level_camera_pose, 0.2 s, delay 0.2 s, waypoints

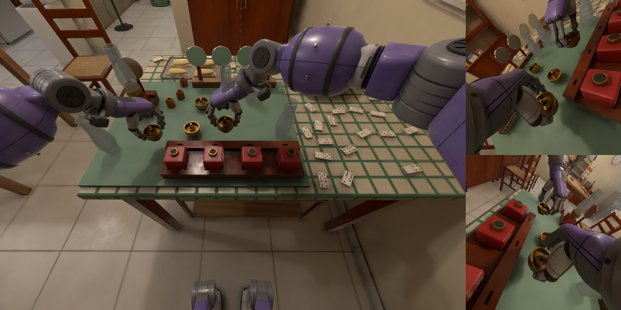R -25 387 393, 0 100 0, -99 0 13, 45, tips 15 15 124, 24 76 125, 6 74 125, -10 40 60. L -252 392 359, -1 100 0, -58 0 -82, 45, tips 14 -17 124, 25 -78 125, 6 -77 125, -10 -41 59. Base. Head 0 56. Camera 484, 0 83 57, 100 0 0
R494597348500600500401500513045t500500500i500500500m500500500r500500500 L437598340499600500442500418045t500500500i500500500m500500500r500500500 B500500500 E500500

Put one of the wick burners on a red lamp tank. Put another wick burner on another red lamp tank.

R501589338499600500418499443031t503535490i498484497m500481494r500501497 L445589332500600500484500401031t504466490i498520496m499516495r500499498 E500499
